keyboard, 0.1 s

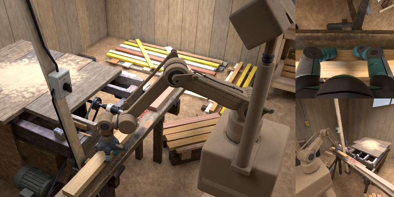R -196 1121 1102, 0 100 0, -86 0 -51, 64, tips 0 -30 115, 27 15 117, -57 33 119. Camera 1903, 0 57 82, 100 0 0

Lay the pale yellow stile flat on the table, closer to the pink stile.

> x15
